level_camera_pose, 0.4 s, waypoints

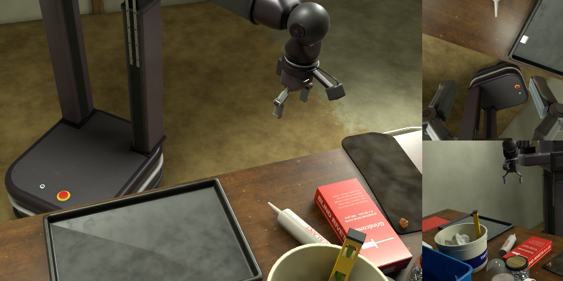R 194 647 784, 0 100 0, -73 0 -68, 70. Camera 963, 3 69 72, 100 -5 0
R549662446500600500427500432070

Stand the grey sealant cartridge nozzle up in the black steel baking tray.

R549686446
